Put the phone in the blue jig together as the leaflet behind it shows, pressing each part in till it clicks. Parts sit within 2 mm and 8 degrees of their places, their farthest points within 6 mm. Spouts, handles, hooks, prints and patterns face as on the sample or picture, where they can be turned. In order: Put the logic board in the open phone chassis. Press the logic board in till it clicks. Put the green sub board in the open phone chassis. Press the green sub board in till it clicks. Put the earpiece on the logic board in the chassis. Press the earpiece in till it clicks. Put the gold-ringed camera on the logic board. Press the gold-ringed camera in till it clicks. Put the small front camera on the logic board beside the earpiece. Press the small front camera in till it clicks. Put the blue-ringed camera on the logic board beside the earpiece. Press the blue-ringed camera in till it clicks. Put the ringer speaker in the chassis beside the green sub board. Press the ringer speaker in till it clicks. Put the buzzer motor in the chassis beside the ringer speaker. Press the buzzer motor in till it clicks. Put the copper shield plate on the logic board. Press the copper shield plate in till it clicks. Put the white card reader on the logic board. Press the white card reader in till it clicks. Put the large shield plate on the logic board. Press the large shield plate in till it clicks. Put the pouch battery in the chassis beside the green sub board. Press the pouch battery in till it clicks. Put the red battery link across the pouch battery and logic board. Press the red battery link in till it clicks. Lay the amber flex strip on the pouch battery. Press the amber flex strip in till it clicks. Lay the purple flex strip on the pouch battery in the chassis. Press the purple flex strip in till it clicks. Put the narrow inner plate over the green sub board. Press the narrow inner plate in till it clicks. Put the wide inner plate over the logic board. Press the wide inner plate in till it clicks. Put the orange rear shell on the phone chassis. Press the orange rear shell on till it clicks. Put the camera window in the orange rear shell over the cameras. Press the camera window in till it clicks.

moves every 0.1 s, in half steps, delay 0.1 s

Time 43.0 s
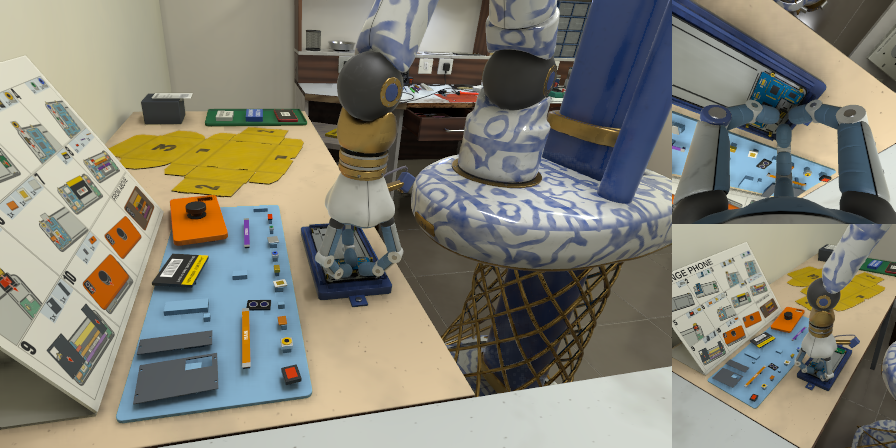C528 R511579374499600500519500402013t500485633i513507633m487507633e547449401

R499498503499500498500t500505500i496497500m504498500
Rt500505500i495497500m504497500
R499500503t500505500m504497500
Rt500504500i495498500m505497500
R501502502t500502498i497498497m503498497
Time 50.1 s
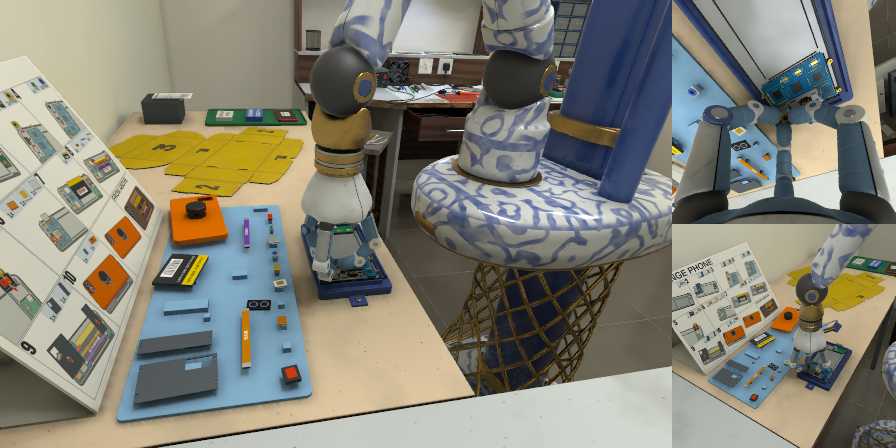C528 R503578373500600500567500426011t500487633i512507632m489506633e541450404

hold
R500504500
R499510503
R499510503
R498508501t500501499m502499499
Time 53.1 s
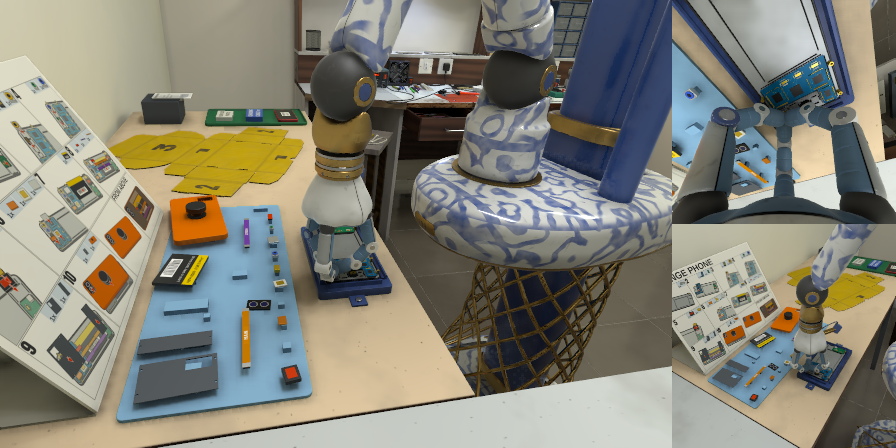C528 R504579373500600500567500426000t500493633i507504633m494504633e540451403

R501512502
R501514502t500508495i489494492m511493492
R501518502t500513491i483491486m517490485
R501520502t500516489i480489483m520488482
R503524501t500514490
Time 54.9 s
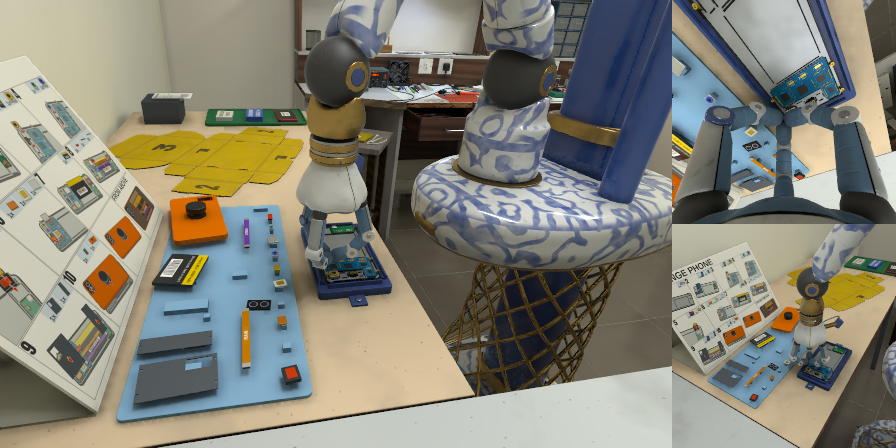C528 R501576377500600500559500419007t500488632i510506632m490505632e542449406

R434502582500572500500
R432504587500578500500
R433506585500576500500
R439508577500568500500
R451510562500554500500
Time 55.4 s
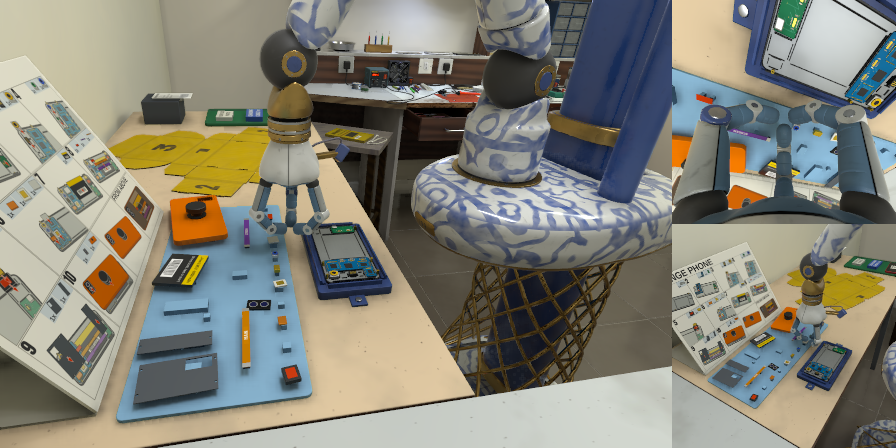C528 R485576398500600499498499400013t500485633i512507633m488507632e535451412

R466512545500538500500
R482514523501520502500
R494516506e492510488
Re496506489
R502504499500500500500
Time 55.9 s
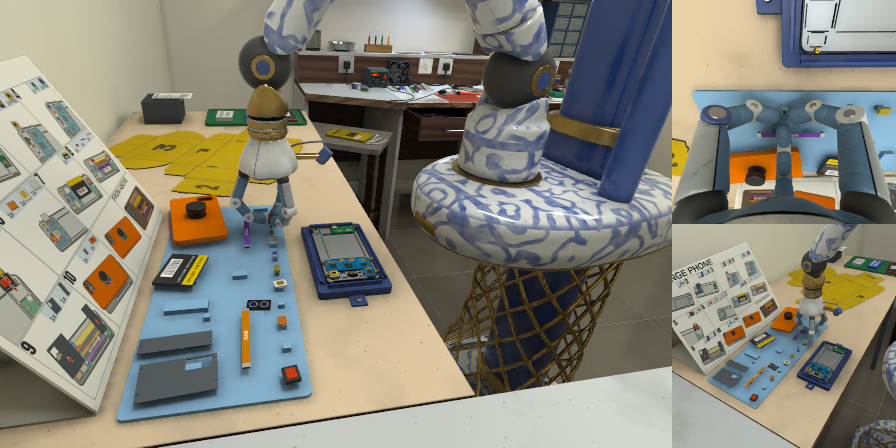C528 R477579408500600499468499405013t500485633i512507633m488507633e529454413

hold
R500500500
hold
hold
R503502501503502501500
R504506501503504501500
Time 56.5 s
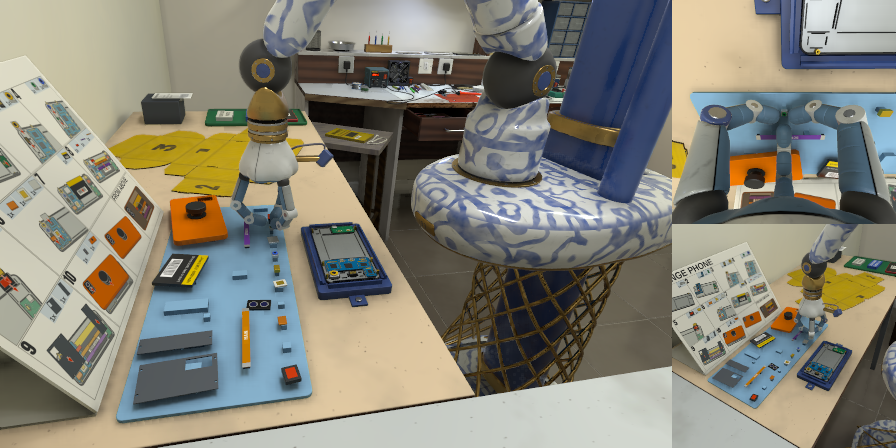C528 R477580408500600499468499405013t500485633i512507633m488507633e529455412

R502510499
R500510500
hold
hold
Rt500503500i498499500m502499500
Rt500506500i496497500m504498500
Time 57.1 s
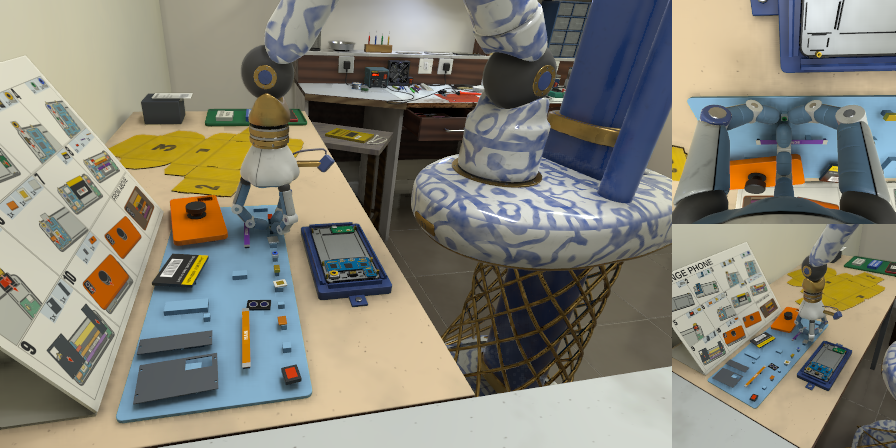C528 R477582408499600500467500406013t500485633i512507633m488507633e528455411

Ri496497500
Rt500505500i495497500m504497500
Rt500505500i495498500m504497500
Rt500501498i498499498m502499498
Rt500503497i496498496m504498496
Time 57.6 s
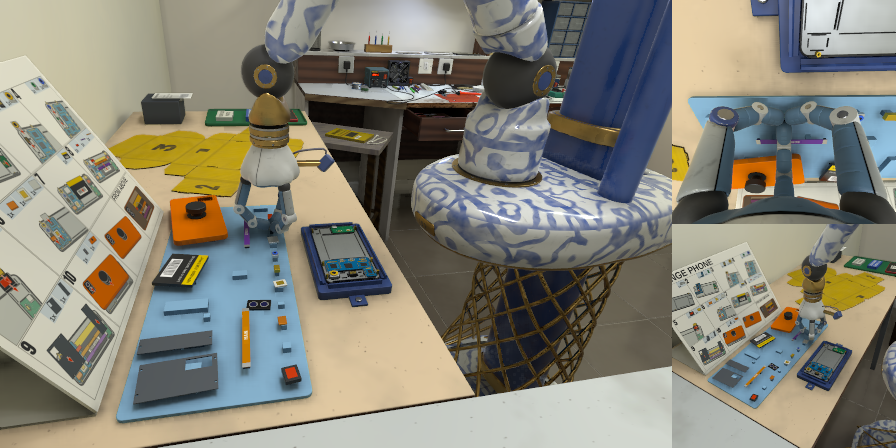C528 R478582408499600500467500406003t500491634i508505634m491505634e528455411

hold
Rt500503498
hold
hold
R502494499
R505486496
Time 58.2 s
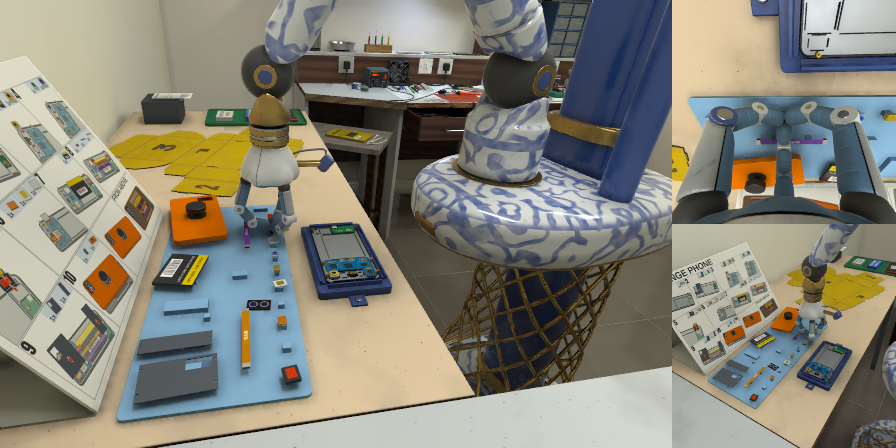C528 R478582408499600500467500406004t500491633i509505633m491505633e528455411

R518482484
R534484470
R556486452
R574486436499498498500
R587486423
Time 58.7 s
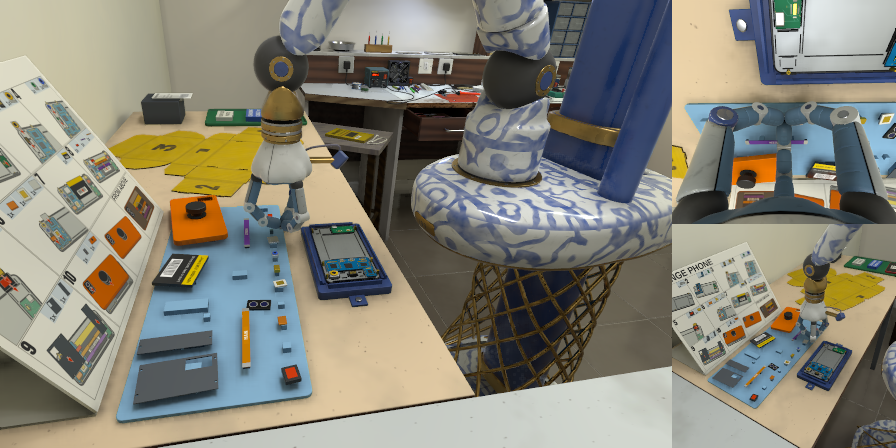C528 R485578402499600500467500406004t500491633i509505633m491505633e535451409

R593488417501498497500
R592492420501498497500
R581496427
R564500444499498498500
R546504460
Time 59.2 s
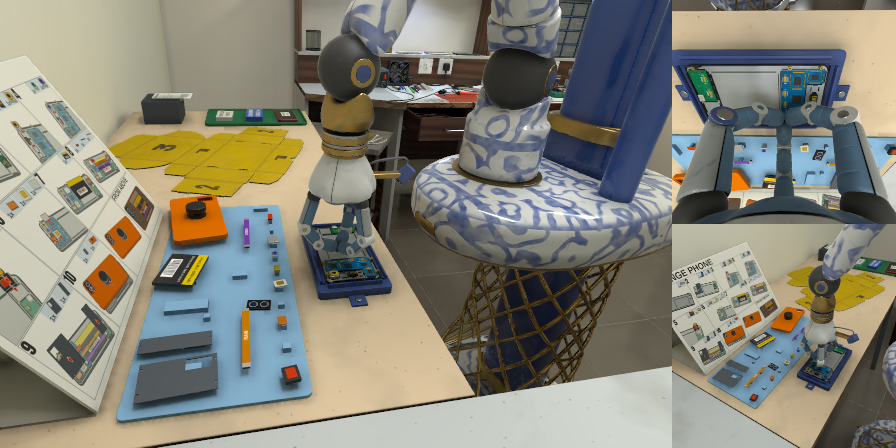C528 R507576381500600501468501405004t500491633i509505633m491505633e549447402

R525510479
R508514493
R500510500
hold
R500500500
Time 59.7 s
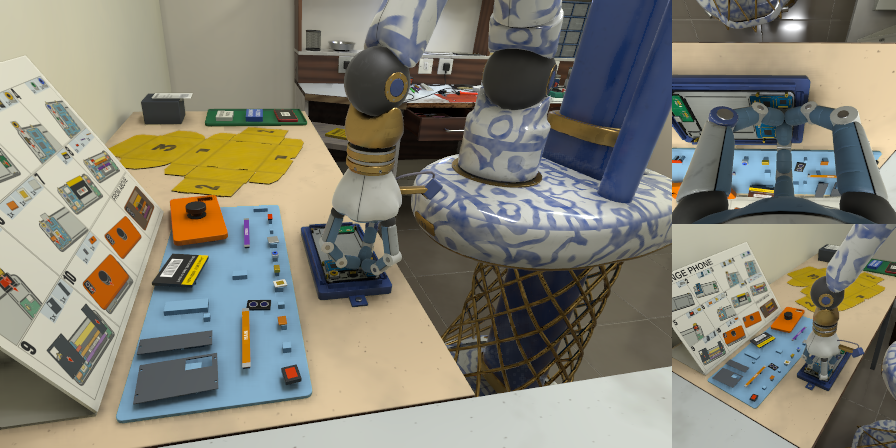C528 R514578375501600501469501405004t500491633i509505633m491505633e551448399

hold
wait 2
R500504500
R501510502499500503500
R501510502
R502508499t500502499i497498498m503498498
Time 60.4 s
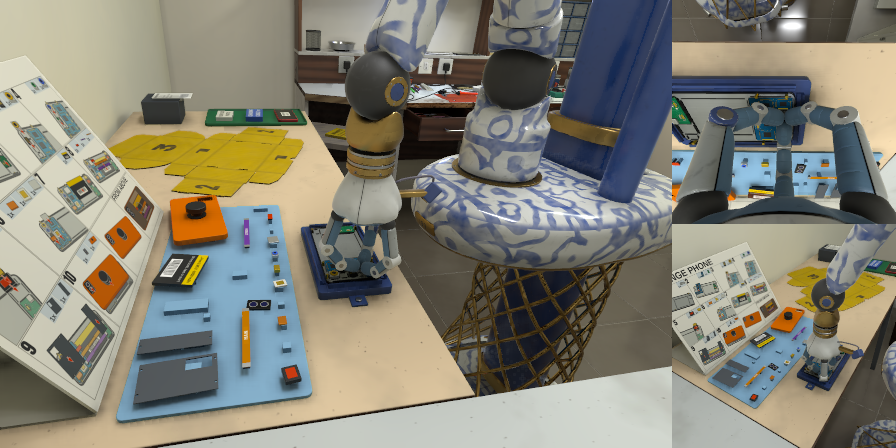C528 R514579375500600500469500405004t500491633i509505633m491505633e550448399

Rt500501499i499499499m501499499
Rt500499500i501500500m499500500
Rt500498500i501501500m499501500
Rt500497500i502501500m498501500
Rt500495500i504503500m496502500
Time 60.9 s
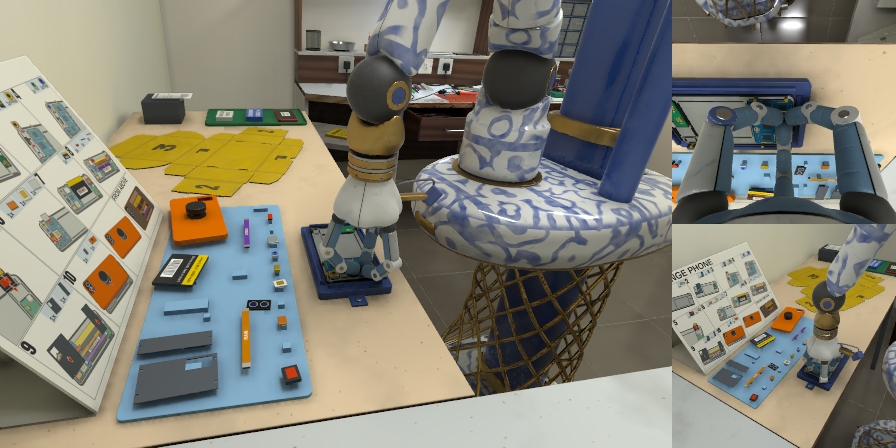C528 R514580375499600500469500405006t500490633i509505633m490506633e550448398

Rm497501500
hold
hold
R501494502
R501490502
hold
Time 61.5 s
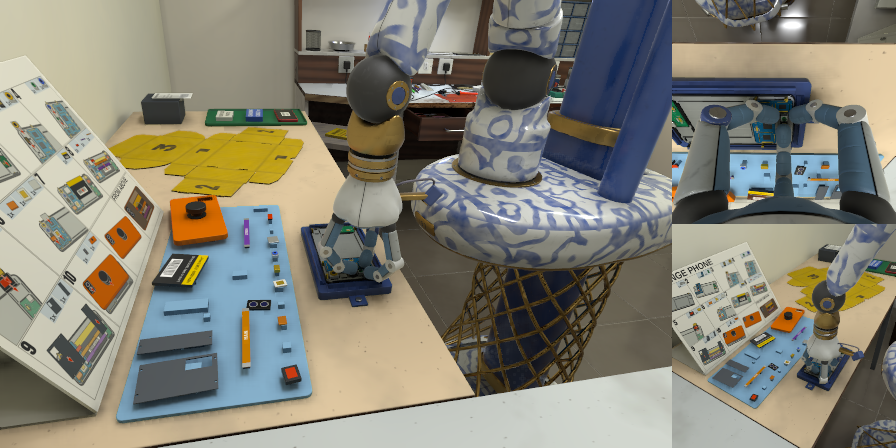C528 R514580375499600500469500405014t500485633i513508633m487507633e550448399

hold
hold
R498498501t500506500i495497500m505498500
hold
R499498498t500505500i495497500m505498500
R499498498t500505499i495497499m505497499
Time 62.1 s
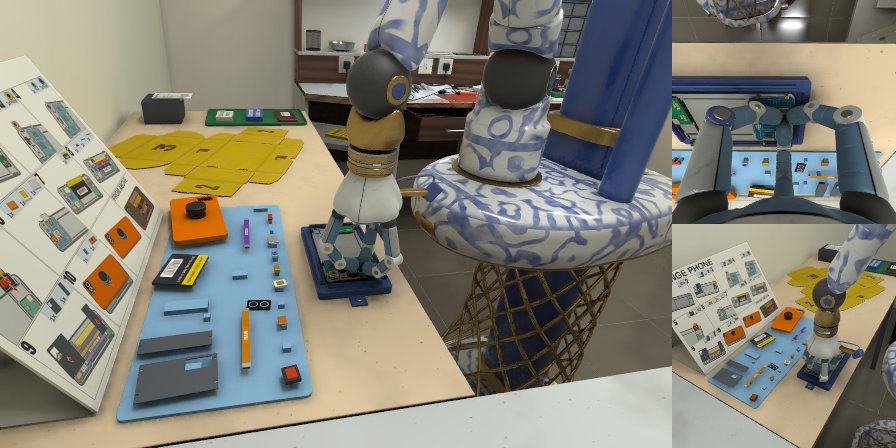C528 R514579375499600500469500405006t500490633i510506633m490506633e551448399

R499498498t500505499i495497499m505497499
R497500499t500502499i497498498m503498498
R499504498t500503498i496497497m504498497
R500508500m504497497
R500510500
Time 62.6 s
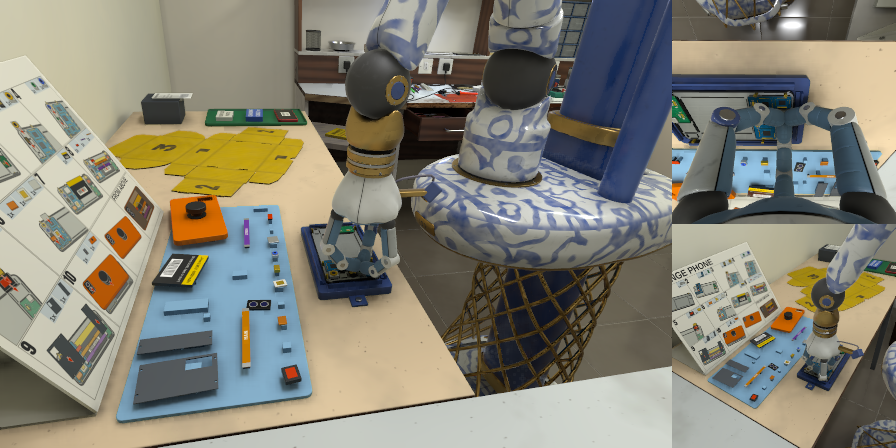C528 R513579375499600500469500405000t500493633i507504634m493504633e550448399

R500510500
R500512500t500505497i493496495m507496495
R500514500t500510493i486492488m514492488
R500516500t500515489i480489481m519489481
R500520500499500498500t500514490m519489482
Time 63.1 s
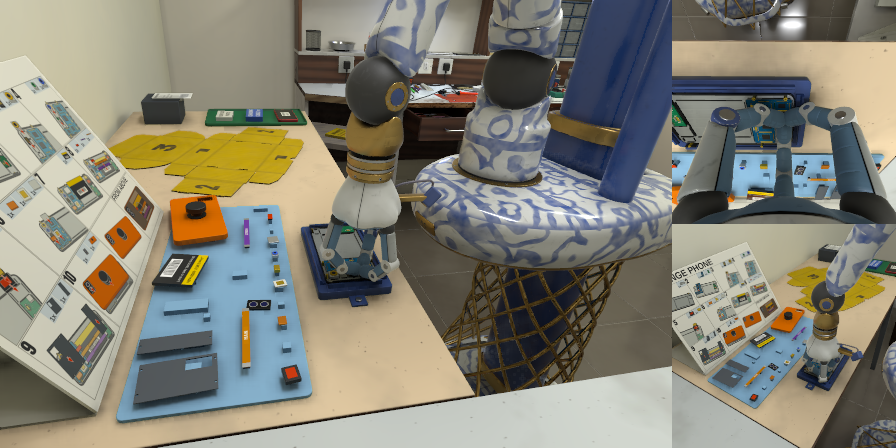C528 R513580375499600500469499405000t500494631i507504633m493504633e549449398

R500524500i480489482
R500528500
Ri480489483
Rm519489484
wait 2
R500506500
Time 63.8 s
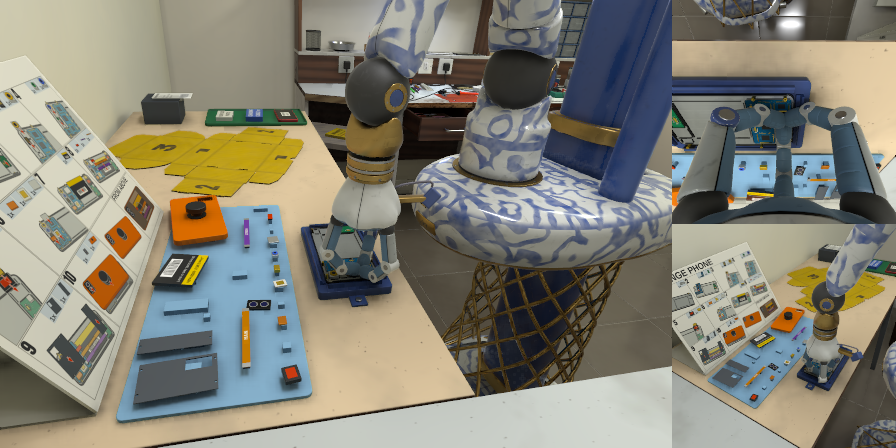C528 R513581375499600499469499405000t500494630i507504632m493504631e549449398

R500488500i481489484
R501478502t500508494i486492488m513492489e519490506
R495474504500504500500t500498498i498499495m502499495
R479480507500520500500t500491501i506504499m494504499
R456488514500540500500t500491501i507505500m492505500
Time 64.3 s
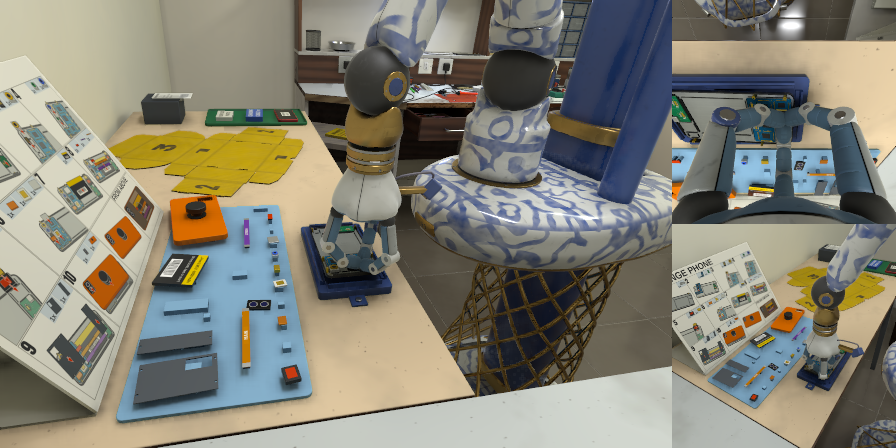C528 R513577375500600499468499405000t500493631i507503632m493503632e552447400

R431494527500566500500t500493502i506503501
R406496535500586500500i500500499
R393502541500596500500i492500496m499500501
R399506537501594502500i497499499m500500501
R419508528501578502500
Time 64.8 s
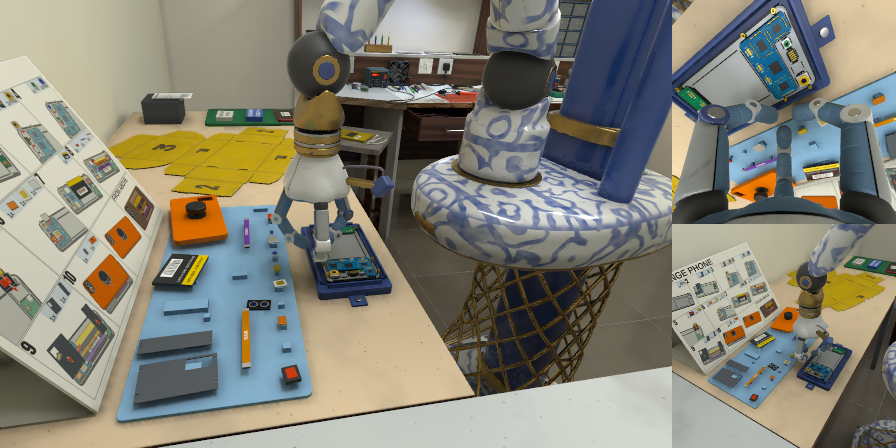C528 R494575382500600499419500442018t500484633i516509633m486508632e545451398

R442512521501556502500
R470514512499530503500
R491516505
R500510500
hold
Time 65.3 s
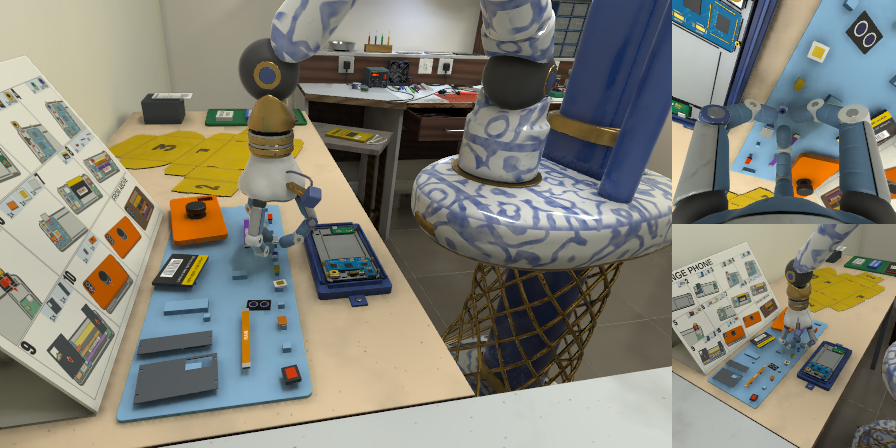C528 R481579387499600499402499482017t500484633i514508633m486508633e537457395

hold
hold
hold
R500506500502498499500
R500510500
R500514500501498497500
